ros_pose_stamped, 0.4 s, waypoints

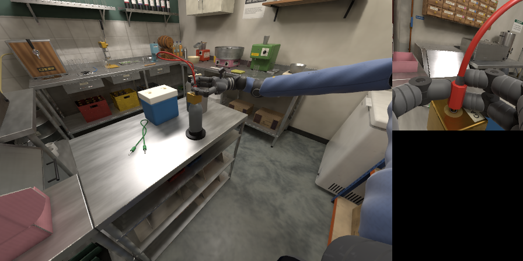R 761 -128 1125, -5 100 -2, 99 5 13, 7, tips 0 -17 157, 15 13 160, -15 13 159. Base. Camera 141 -24 1342, 78 -15 -60, -20 -98 0
pose: {position: {x: 0.7609, y: -0.1278, z: 1.1252}, orientation: {x: -0.458, y: -0.550, z: -0.515, w: 0.472}}
gripper: {position: 0.0074}
thumb: {thumb_x: 0.0000, thumb_y: -0.0169, thumb_z: 0.1567}
index: {index_x: 0.0152, index_y: 0.0129, index_z: 0.1596}
middle: {middle_x: -0.0152, middle_y: 0.0129, middle_z: 0.1594}
base: {forward: 0.0000, left: 0.0000, turn_left: 0.000}

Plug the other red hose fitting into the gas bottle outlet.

pose: {position: {x: 0.7604, y: -0.1266, z: 1.1256}, orientation: {x: -0.457, y: -0.550, z: -0.515, w: 0.473}}
gripper: {position: 0.0050}
thumb: {thumb_x: 0.0000, thumb_y: -0.0190, thumb_z: 0.1577}
index: {index_x: 0.0152, index_y: 0.0179, index_z: 0.1596}
middle: {middle_x: -0.0152, middle_y: 0.0180, middle_z: 0.1594}
